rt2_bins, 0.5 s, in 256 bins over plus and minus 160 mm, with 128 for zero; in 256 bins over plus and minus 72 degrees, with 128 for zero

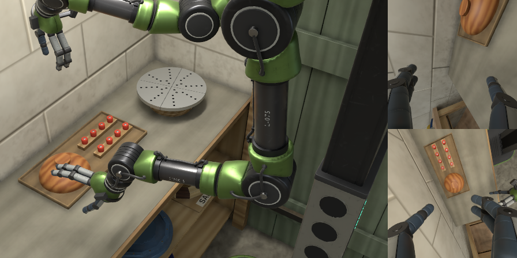R 697 124 436, 0 0 -100, -96 29 0, 70, tips 0 -44 146, 12 43 147, -12 43 147. L 510 307 179, 87 18 -46, -45 -9 -89, 126, tips 0 75 145, 12 -74 147, -12 -74 147. Base. Camera -177 935 1180, 35 -67 -65, -86 -50 4

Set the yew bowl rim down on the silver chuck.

0 128 128 105 128 128 128 113 128 128 128 128 128 128 128 128 128 128 128 128 128 128 128 0 128 128 128 128 128 128 128 128 128 128 128 128
